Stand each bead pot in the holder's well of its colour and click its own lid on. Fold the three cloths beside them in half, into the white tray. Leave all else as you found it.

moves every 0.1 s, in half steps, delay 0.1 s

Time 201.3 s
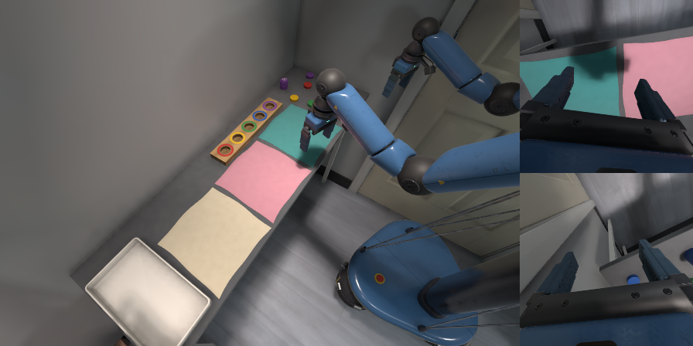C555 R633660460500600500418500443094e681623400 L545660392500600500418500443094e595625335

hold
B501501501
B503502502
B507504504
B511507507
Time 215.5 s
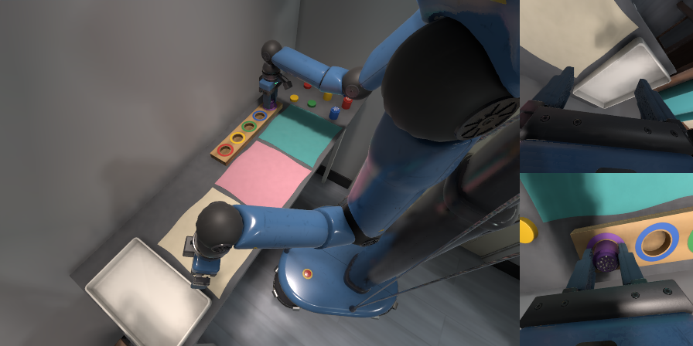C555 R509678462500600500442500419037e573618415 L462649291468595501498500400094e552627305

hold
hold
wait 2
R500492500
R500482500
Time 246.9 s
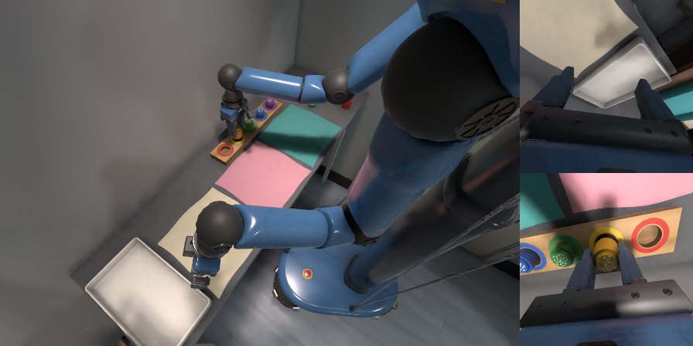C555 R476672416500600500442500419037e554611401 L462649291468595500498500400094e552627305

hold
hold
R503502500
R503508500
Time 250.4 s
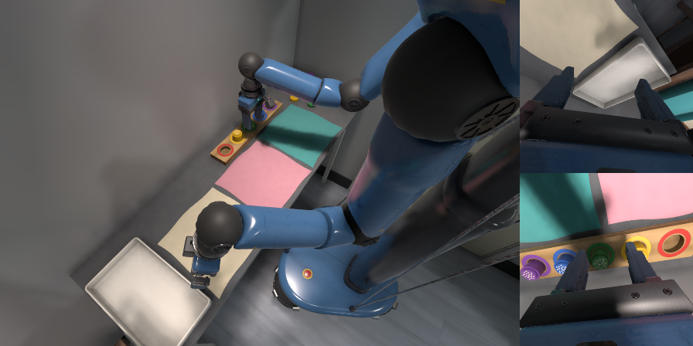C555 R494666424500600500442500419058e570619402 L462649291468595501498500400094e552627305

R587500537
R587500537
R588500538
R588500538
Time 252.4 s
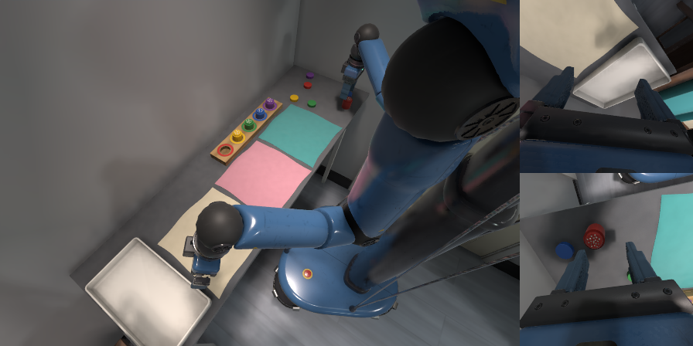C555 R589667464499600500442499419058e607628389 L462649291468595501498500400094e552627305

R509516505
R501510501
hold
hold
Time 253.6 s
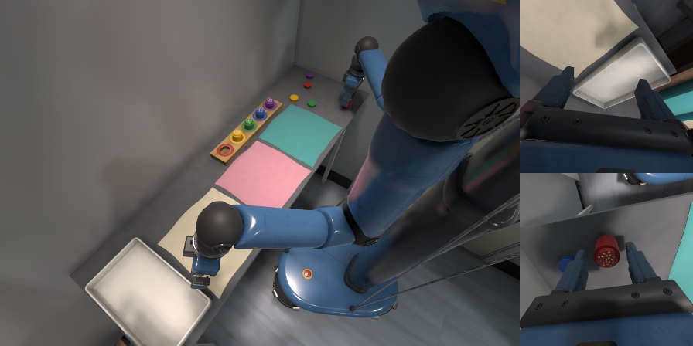C555 R593679466500600500442500419058e607628388 L462649291468595501498500400094e552627305

hold
hold
R499500501500500500473
hold
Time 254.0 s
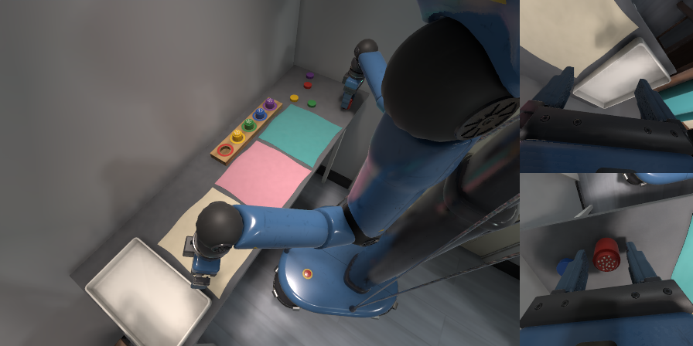C555 R593680466500600500442500419058e607628387 L462649291468595501498500400094e552627305

R500498500
hold
hold
R500500500
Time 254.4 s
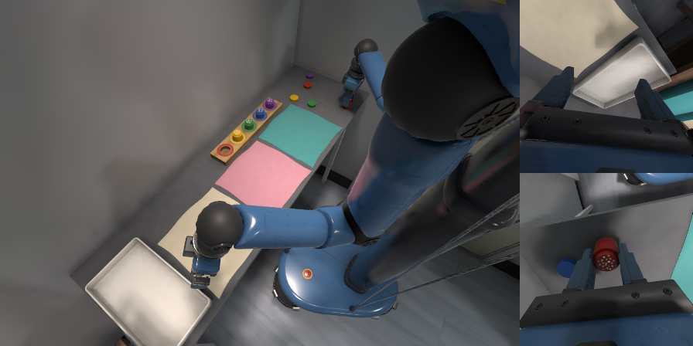C555 R593680466500600500442500419037e607628388 L462649291468595501498500400094e552627305

R500500500500500500493
R500500500500500500504
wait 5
R500492500
R500480500
R500464500
R500450500
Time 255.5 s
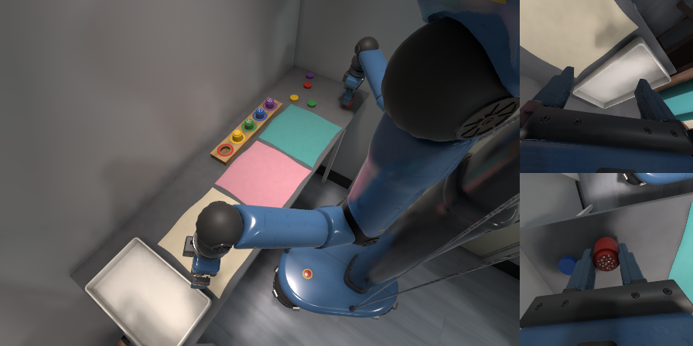C555 R593677466500600500442500419037e607628388 L462649291468595500498500400094e552627305

R499442499
R491444495
R467460482
R443480473
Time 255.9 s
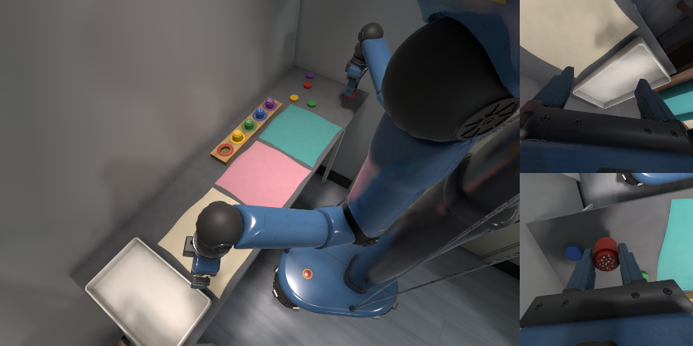C555 R591665465500600500442500419037e606628389 L462649291468595500498500400094e552627305

R429492465
R424498460
R423500459
R421500460
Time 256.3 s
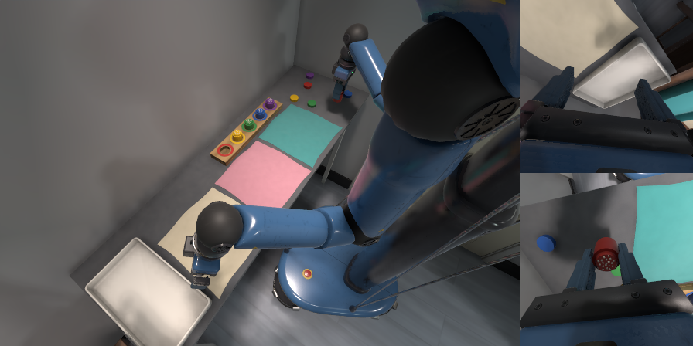C555 R575664457501600500442500419037e608628388 L462649291468595500498500400094e552627305

R421500460
R421500460
R420500462
R419500460
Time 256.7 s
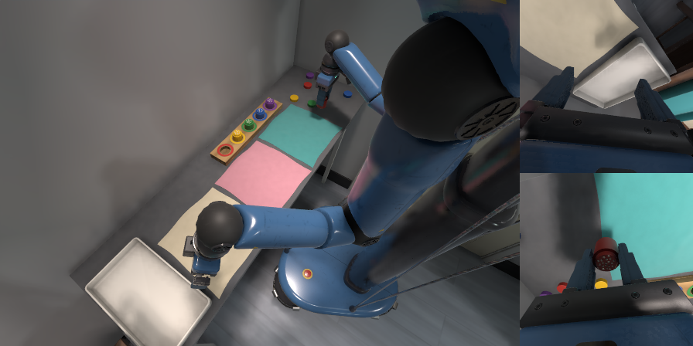C555 R558664448501600500442501419037e608628389 L462649291468595500498500400094e552627305

R420500459
R421500460
R421500460
R421498460
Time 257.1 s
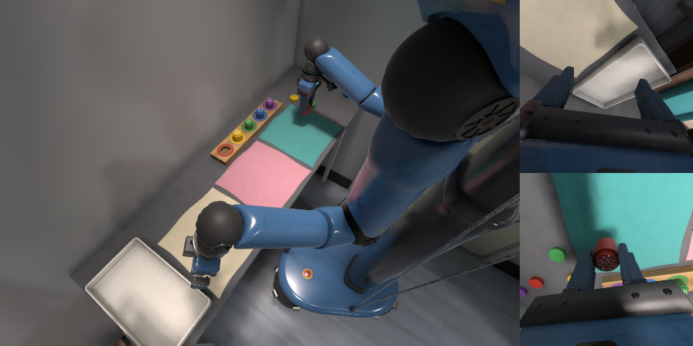C555 R540664439501600500442501419037e603628393 L462649291468595500498500400094e552627305

R421498460
R419500460
R419500460
R421498460
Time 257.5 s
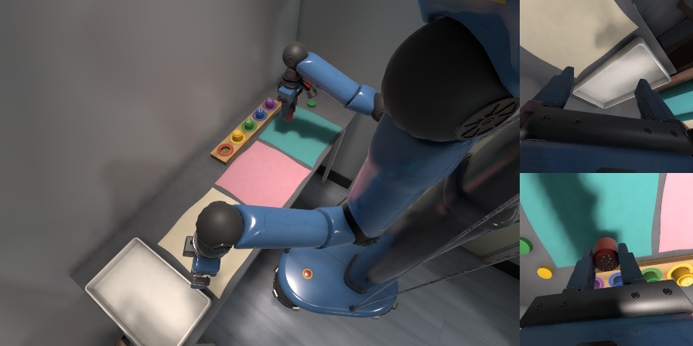C555 R523664430501600500442500419037e594627397 L462649291468595500498500400094e552627305

R423498462
R421500460
R423500459
R423498459
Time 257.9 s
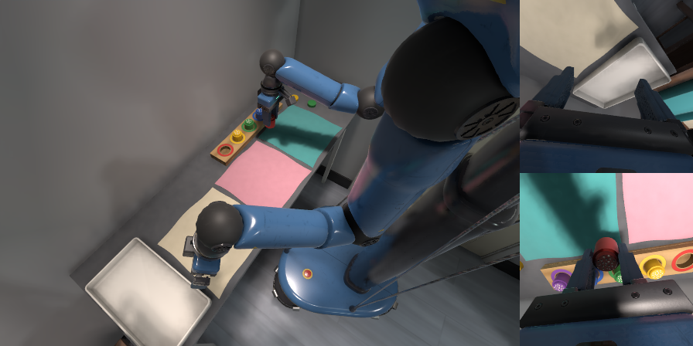C555 R505664422501600500442500419037e581624399 L462649291468595500498500400094e552627305

R421498460
R423498462
R423498462
R421498460
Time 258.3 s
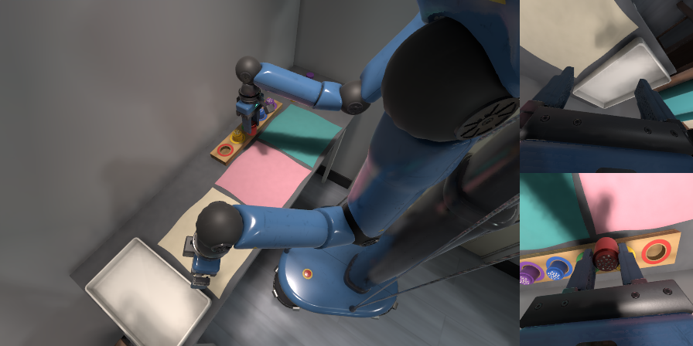C555 R488664413501600500442500419037e567619399 L462649291468595500498500400094e552627305

R423498459
R426498462
R436504469
R450512474
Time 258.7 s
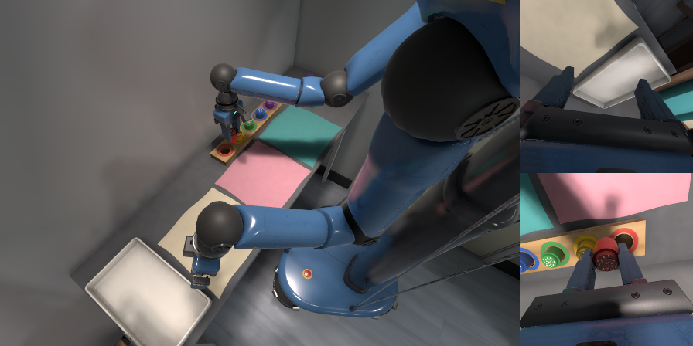C555 R471664404501600500442500419037e552610397 L462649291468595500498500400094e552627305

R469524484
R487532493
R497530500
R500520500
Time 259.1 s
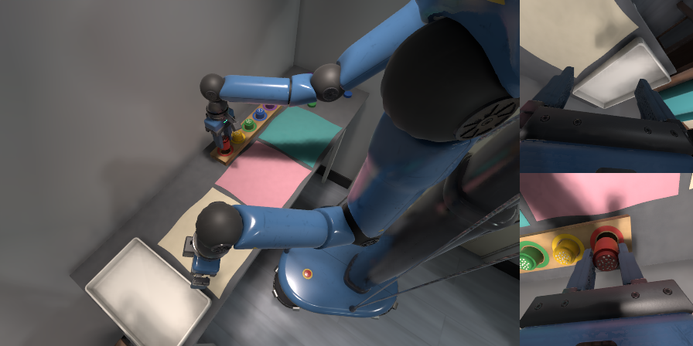C555 R465670401500600500442500419037e545604396 L462649291468595501498500400094e552627305

R500510500
hold
hold
hold
R500504500
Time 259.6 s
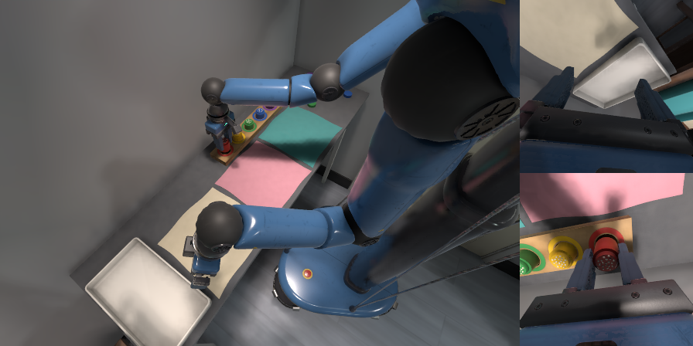C555 R465672401500600500442500419037e544603396 L462649291468595501498500400094e552627305

R500508500
R500510500
R500514500
R500514500
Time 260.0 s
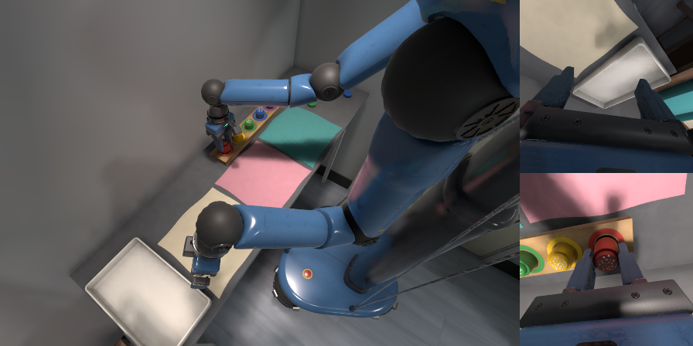C555 R465674401500600500442500419037e544603396 L462649291468595500498500400094e552627305

R501514499
R500512500
R500510500
hold
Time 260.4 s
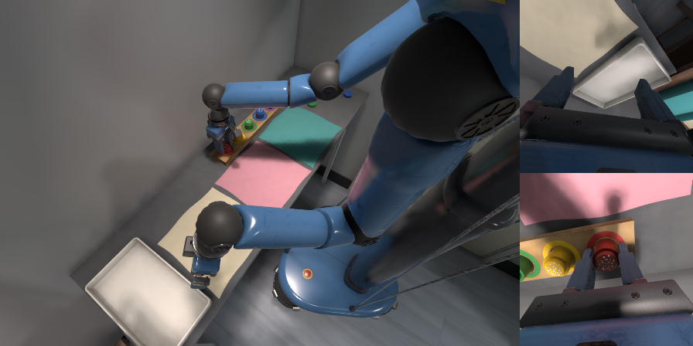C555 R465677401500600500442500419037e543602396 L462649291468595501498500400094e552627305

hold
hold
R503500500500500500521
hold
R500500500
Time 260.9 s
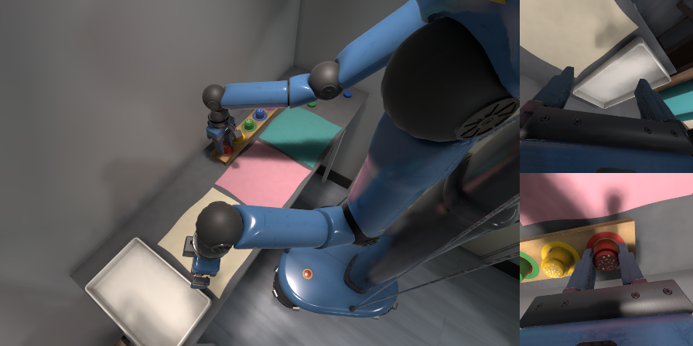C555 R465678401500600500442500419037e543602396 L462649291468595501498500400094e552627305

hold
hold
hold
hold
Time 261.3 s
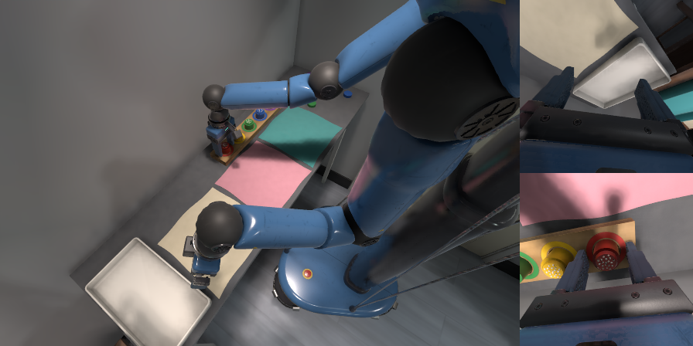C555 R465678401500600500442500419058e543602396 L462649291468595501498500400094e552627305

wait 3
R500492500
R500482500
R500466500
R504454501
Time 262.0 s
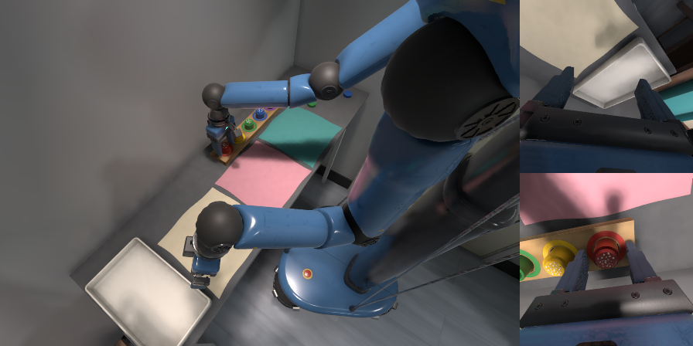C555 R465676401500600500442500419058e543603396 L462649291468595501498500400094e552627305

R513454512
R525462529
R542480549
R555494561
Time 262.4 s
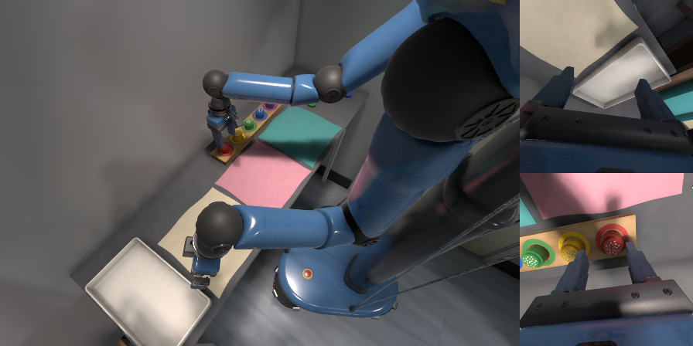C555 R468667404500600500442500419058e548606397 L462649291468595501498500400094e552627305

R562500568
R562500571
R562500571
R562500571
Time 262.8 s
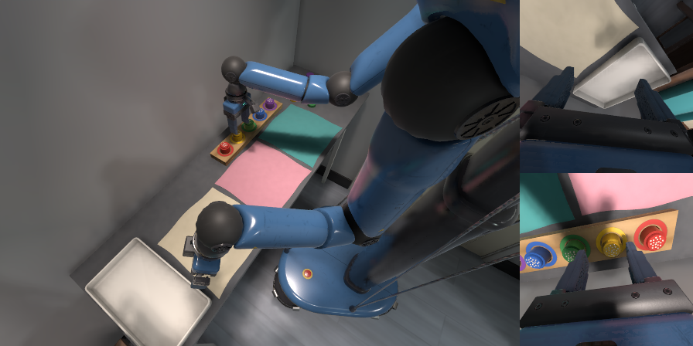C555 R481666419500600500442499419058e559614402 L462649291468595501498500400094e552627305

R564502570
R564502570
R562500571
R562498571
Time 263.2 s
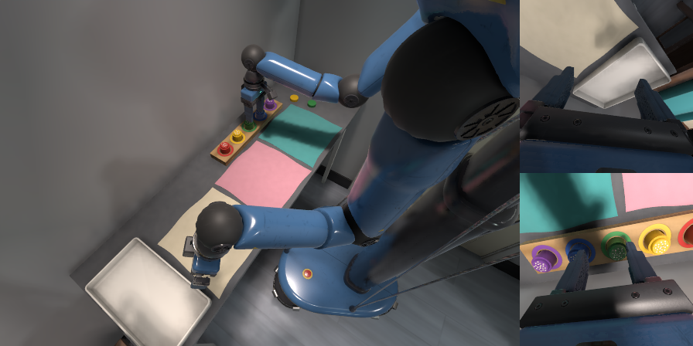C555 R495666434500600500442499419058e569618406 L462649291468595501498500400094e552627305

R562500571
R562500571
R564500570
R562500571
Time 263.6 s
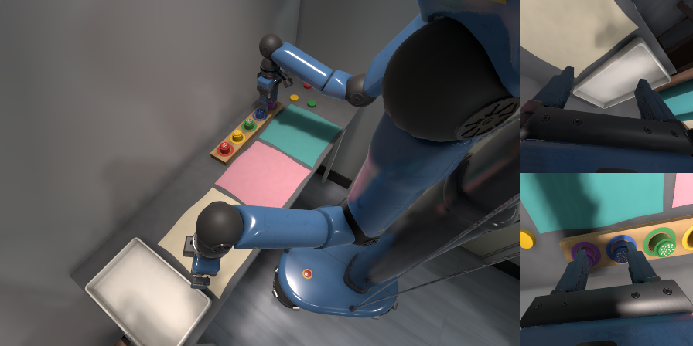C555 R509666450500600499442499419058e576621410 L462649291468595501498500400094e552627305

R562500571
R561500570
R562500571
R562500571
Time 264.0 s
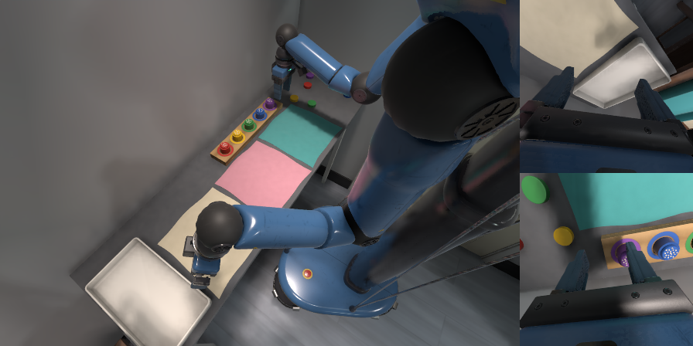C555 R522666466500600499442499419058e581621414 L462649291468595501498500400094e552627305

R564498570
R564498570
R562500571
R561500570
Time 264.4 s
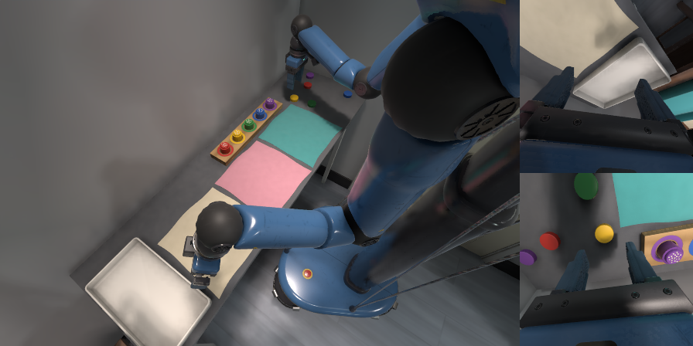C555 R537666482500600499442499419058e585621419 L462649291468595501498500400094e552627305

R561498570
R558502564
R546512553
R533524538
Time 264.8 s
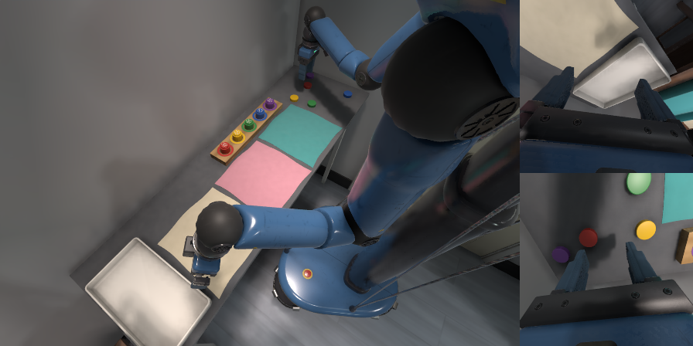C555 R550666497500600499442499419058e587618427 L462649291468595501498500400094e552627305

R519536521
R507542507
R501534501
R500522500
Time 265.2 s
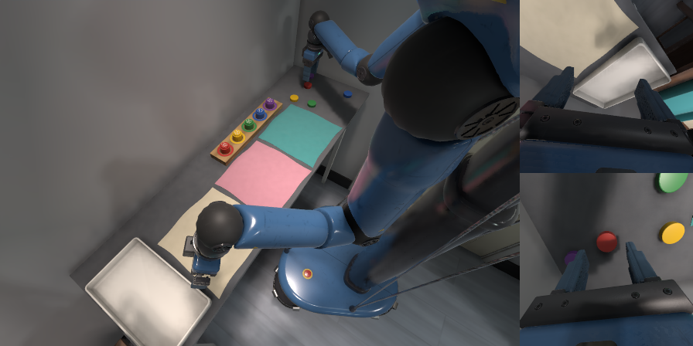C555 R555674503500600499442500419058e588617430 L462649291468595501498500400094e552627305

hold
hold
hold
hold
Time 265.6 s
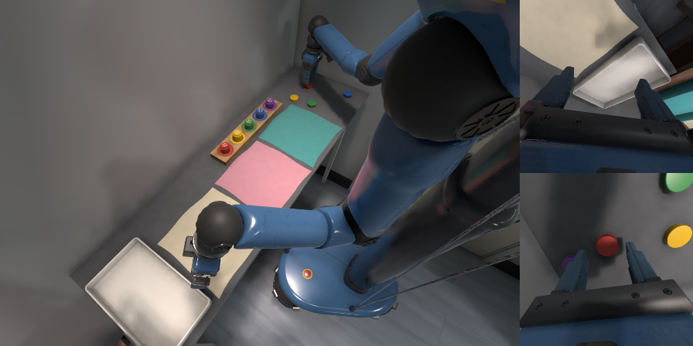C555 R555677503500600500442500419058e588617430 L462649291468595500498500400094e552627305

R500506500
R499512499
R499518499
R501522499
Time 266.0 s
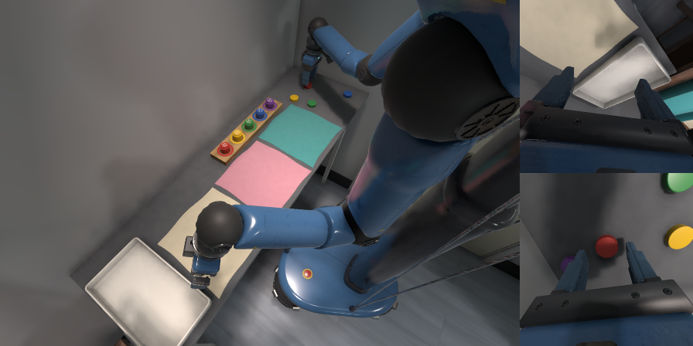C555 R555679503500600500442500419058e588617430 L462649291468595501498500400094e552627305

R501524499
R501524499
R500518500
R500512500
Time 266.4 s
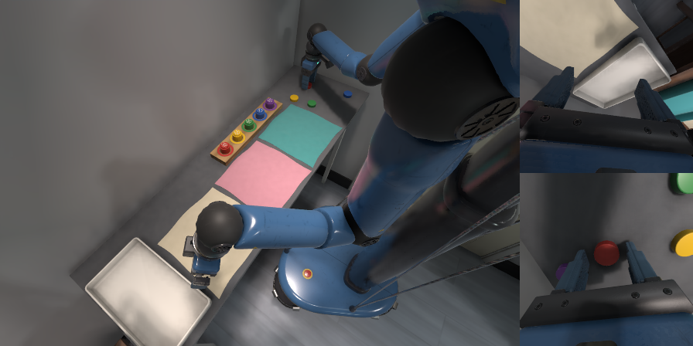C555 R555684502500600500442500419058e588617430 L462649291468595501498500400094e552627305

R500506500
hold
hold
R500500500500500500469
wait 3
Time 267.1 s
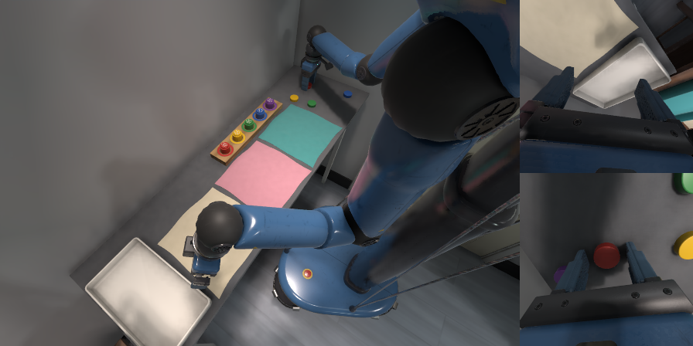C555 R555685502500600500442500419058e588617430 L462649291468595501498500400094e552627305

hold
hold
hold
hold
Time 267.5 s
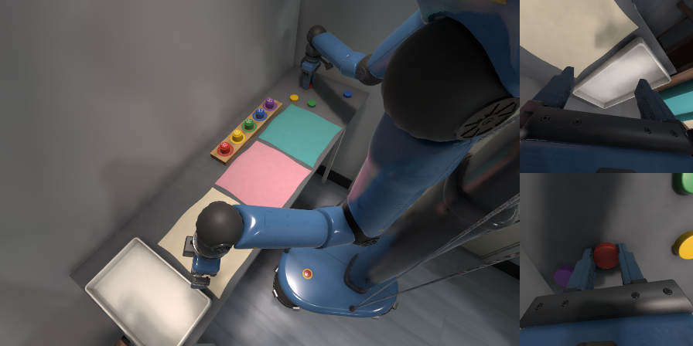C555 R555685502500600500442500419037e588617430 L462649291468595500498500400094e552627305

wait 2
R499490499
R499480499
R501466499
R501452499
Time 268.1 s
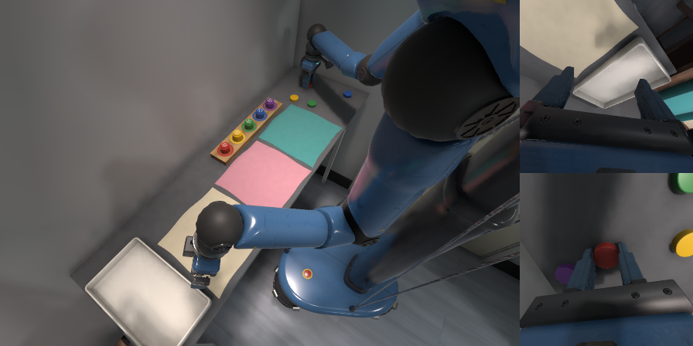C555 R555683502500600500442500419037e588617430 L462649291468595500498500400094e552627305

R499442499
R494438492
R478446476
R464460460
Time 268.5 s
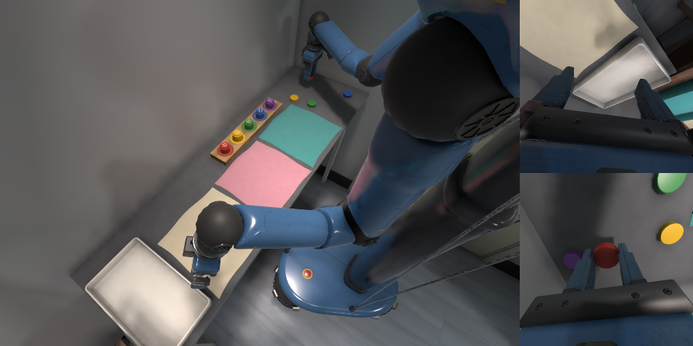C555 R554671501500600500442500419037e588617429 L462649291468595500498500400094e552627305

R451478444
R442492433
R438500429
R438500429
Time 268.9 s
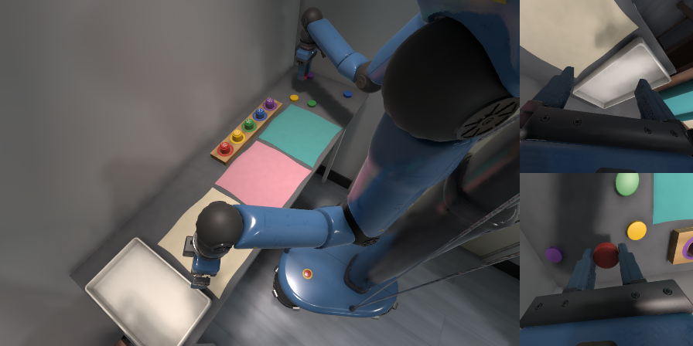C555 R544665490500600500442500419037e586620423 L462649291468595500498500400094e552627305

R439500430
R438500432
R438500432
R439500430
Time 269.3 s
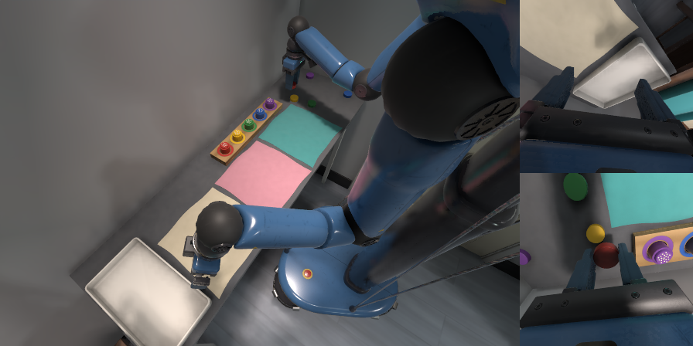C555 R530665474500600500442500419037e583621416 L462649291468595500498500400094e552627305

R439500430
R438500429
R438500429
R439500430
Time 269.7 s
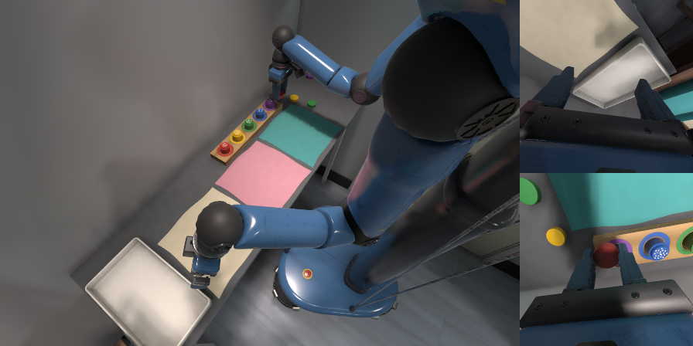C555 R516665459500600500442500419037e579621412 L462649291468595500498500400094e552627305

R439500430
R438498432
R438498432
R439500430
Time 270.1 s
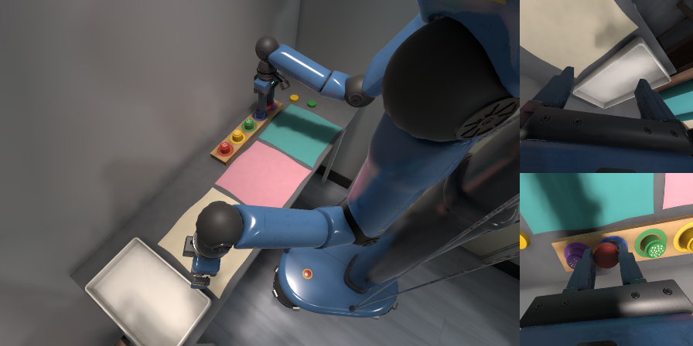C555 R502666443500600500442500419037e573620408 L462649291468595500498500400094e552627305

R439500430
R439498430
R436498430
R439500430
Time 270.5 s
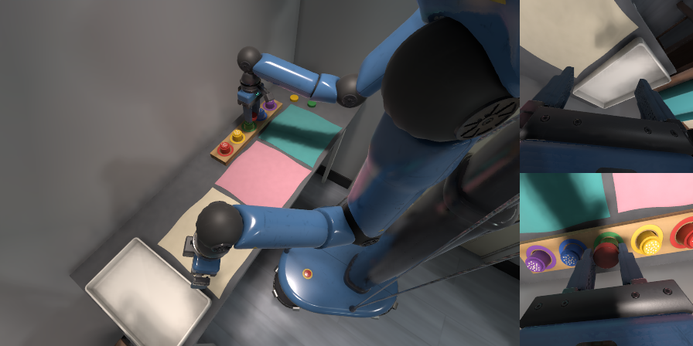C555 R489666428500600500442500419037e564617404 L462649291468595500498500400094e552627305

R439500430
R439498430
R441498435
R448500442
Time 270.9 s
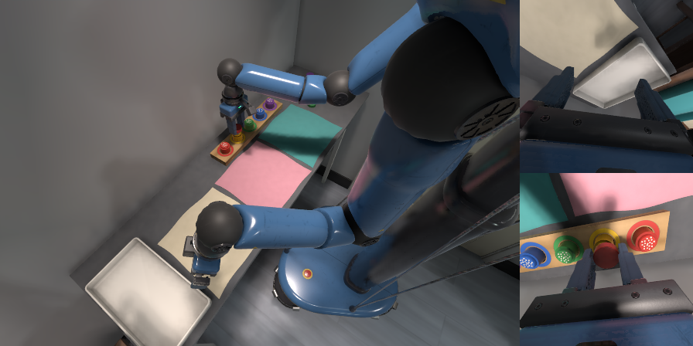C555 R475666412500600500442500419037e554611400 L462649291468595500498500400094e552627305

R462508455
R474516469
R487520485
R497518497
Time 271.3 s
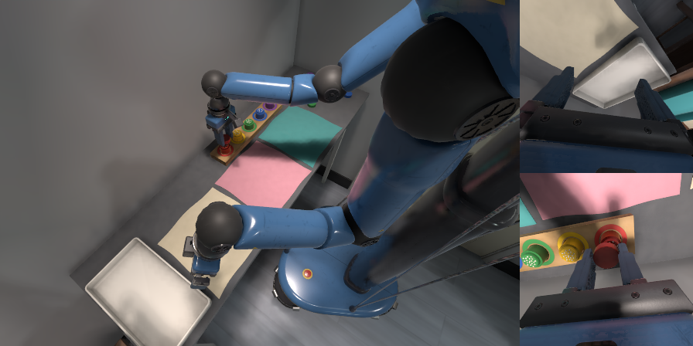C555 R466668402500600500442500419037e545604396 L462649291468595501498500400094e552627305

hold
hold
hold
R500500500
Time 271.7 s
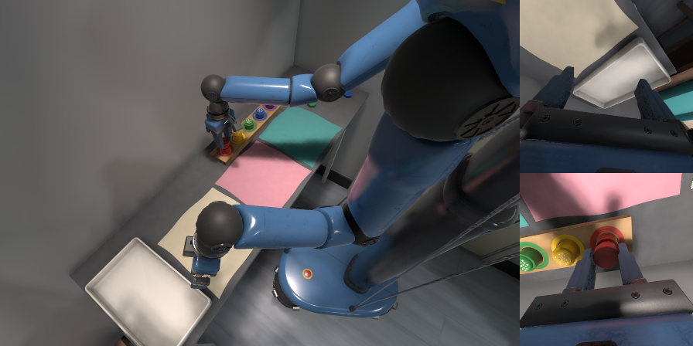C555 R465670401500600500442500419037e545604396 L462649291468595501498500400094e552627305

hold
R500500500
R500504500
R499508499
R499508499
R499506499
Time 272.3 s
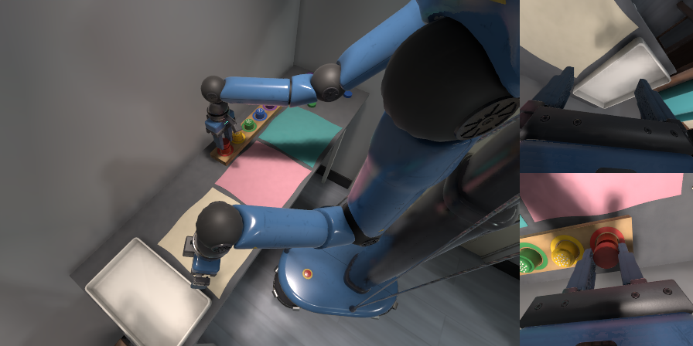C555 R465671401500600500442500419037e544604396 L462649291468595500498500400094e552627305

R500508500
R500508500
R500508500
R501508499
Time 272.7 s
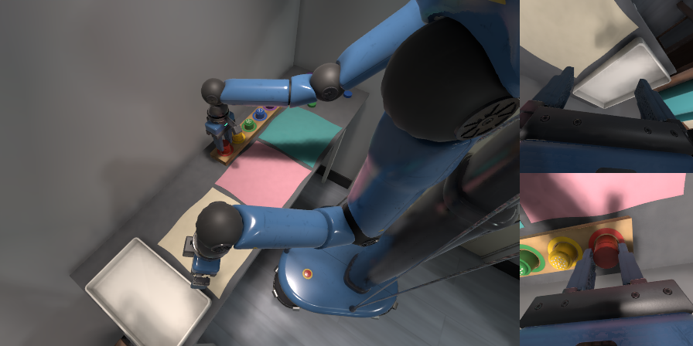C555 R465673401500600500442500419037e544603396 L462649291468595501498500400094e552627305

R501512499
R501514499
R503516500
hold
